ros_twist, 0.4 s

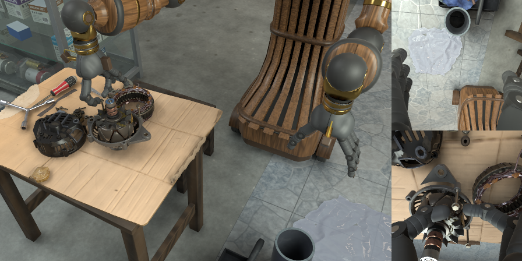R 681 -341 604, 5 11 -99, -99 -11 -6, 15, tips 0 -18 129, 23 95 136, 0 15 131, -23 93 137. L 579 237 577, 0 0 -100, 0 -100 0, 126, tips 0 76 145, 23 -74 147, 0 -74 147, -23 -74 147. Camera 1271 288 1242, -64 -37 -68, -48 88 -2

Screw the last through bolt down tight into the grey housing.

right_twist: {linear: {x: 0.000, y: -0.002, z: 0.000}, angular: {x: -0.06, y: -0.11, z: 0.94}}
right_gripper: {position: 0.017}
right_thumb: {thumb_x: 0.000, thumb_y: 0.000, thumb_z: 0.000}
right_index: {index_x: 0.000, index_y: 0.010, index_z: -0.010}
right_middle: {middle_x: 0.000, middle_y: 0.000, middle_z: 0.000}
right_ring: {ring_x: 0.000, ring_y: 0.013, ring_z: -0.010}
left_twist: {linear: {x: 0.000, y: 0.000, z: 0.000}, angular: {x: 0.00, y: 0.00, z: 0.00}}
left_gripper: {position: 0.126}
left_thumb: {thumb_x: 0.000, thumb_y: 0.000, thumb_z: 0.000}
left_index: {index_x: 0.000, index_y: 0.000, index_z: 0.000}
left_middle: {middle_x: 0.000, middle_y: 0.000, middle_z: 0.000}
left_ring: {ring_x: 0.000, ring_y: 0.000, ring_z: 0.000}
